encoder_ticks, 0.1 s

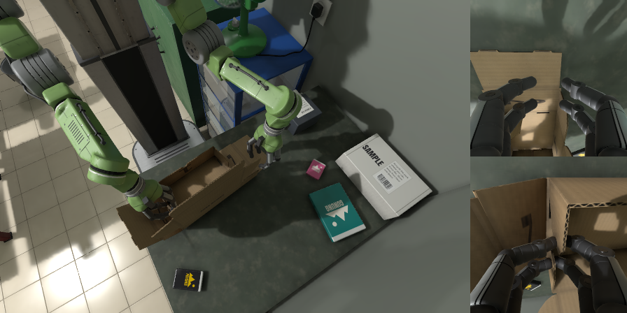R joints -8 -31 58 57 31 -75 -72, 487 -105 46, 34 19 -92, -17 98 14, 0, tips 17 6 137, 18 18 144, -18 11 146, -18 -1 141. L joints 15 -3 29 68 51 -114 -150, 492 253 56, 9 -21 -97, 99 12 7, 34, tips 18 25 146, 18 -25 146, -18 -24 147, -18 24 147. Torso joints 827. Base. Camera 726 -10 799, -35 23 -91, 51 86 2
1962,1701,2713,2700,2396,1191,1226,0,17,6,137,18,18,144,-18,11,146,-18,-1,141,2224,2017,2381,2824,2624,755,337,34,18,25,146,18,-25,146,-18,-24,147,-18,24,147,827,0,0,2048

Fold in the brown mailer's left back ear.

1958,1723,2692,2673,2382,1200,1227,0,18,23,123,18,-8,133,-18,-36,111,-18,36,110,2181,2047,2369,2797,2602,785,361,34,18,26,146,18,-24,147,-18,-24,147,-18,25,147,826,0,0,2048
